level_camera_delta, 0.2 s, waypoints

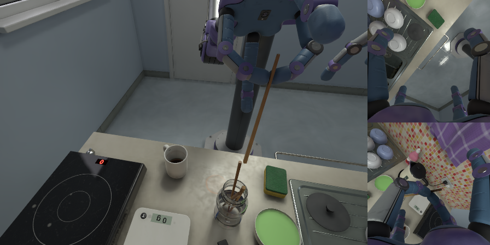R 117 145 235, -3 59 -81, -100 0 4, 0, tips 0 -8 162, 115 0 177, -1 9 163, -115 0 177. L 415 216 342, 0 100 0, -94 0 34, 195, tips 0 110 179, 110 0 179, 0 -110 179, -110 0 179. Camera 1406, -2 68 73, 100 3 0

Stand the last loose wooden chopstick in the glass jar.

R501507497500501500500t500508493i501500500m500486488r500500500 L500500500
